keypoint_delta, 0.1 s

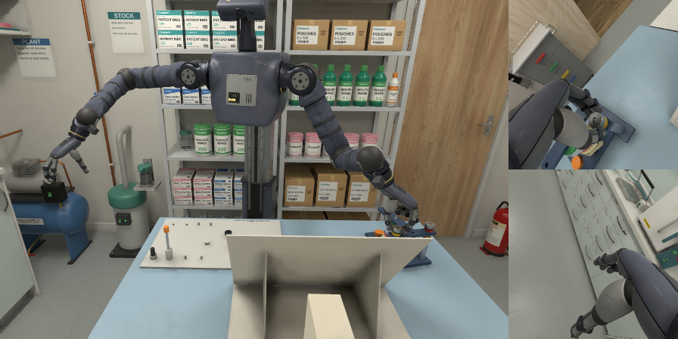R -676 430 1024, 0 100 0, -70 0 -71, 96, tips 15 -12 123, 21 106 124, 4 106 125, -13 107 122, -28 104 102. L 422 475 758, 0 100 0, -96 0 28, 22, tips 15 -28 125, 24 -64 126, 6 -65 126, -10 -40 66, -22 -39 60. Base. Camera 615, 0 37 93, 100 -1 0

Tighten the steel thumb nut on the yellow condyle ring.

R500500500t500500500 L499500499517500498487500506t501487496i498505497m500504497r500500497l501500497 B500500500
